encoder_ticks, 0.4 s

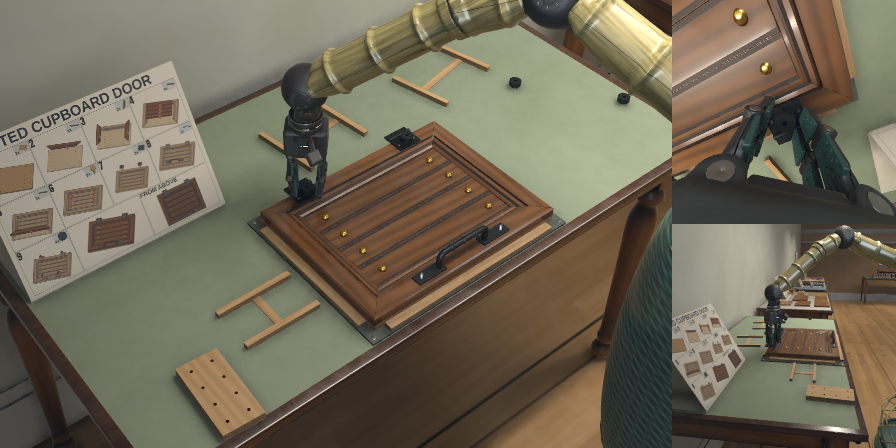R joints 115 -10 29 68 -28 -53 81, 867 127 66, 0 0 -100, 66 75 0, 35. Torso joints 610. Base. Camera -282 962 1361, 56 -44 -70, -61 -79 1
3361,1935,2377,2817,1727,1447,2970,35,610,0,0,2048

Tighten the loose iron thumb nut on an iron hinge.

3320,1994,2484,2817,1575,1406,2464,35,609,0,0,2048
